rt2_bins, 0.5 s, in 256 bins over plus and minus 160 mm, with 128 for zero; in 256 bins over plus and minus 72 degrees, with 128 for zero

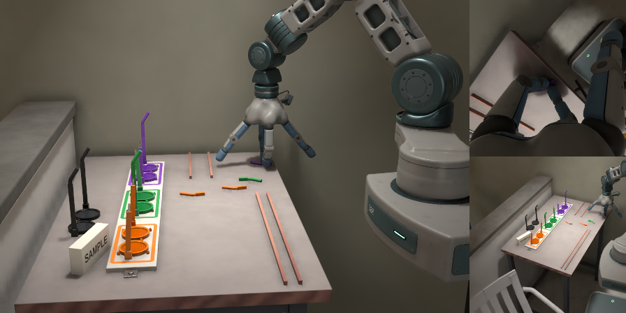R 247 -467 18, 0 -1 -100, 13 99 -1, 3, tips 0 -10 157, 117 0 144, 0 12 157, -114 0 146. Base. Camera 658 936 494, -22 -93 -31, -97 23 0

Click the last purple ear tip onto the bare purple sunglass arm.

0 111 131 128 128 128 127 255 128 128 128 128 128 128 128 128 128 128 128 128 128 128 128
